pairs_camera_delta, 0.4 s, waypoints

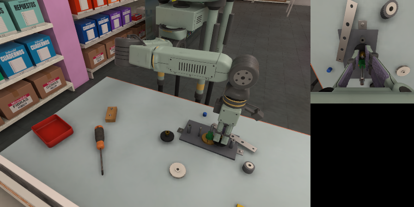R 226 110 617, 0 78 63, -45 56 -69, 15. Base. Camera 520, 0 -78 -63

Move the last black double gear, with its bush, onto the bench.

position x=-2 y=-44 z=-42 rotation rx=-0.1 ry=+0.0 rz=+0.0 grip=-5 | base forward=+0 left=+0 turn_left=+0.0
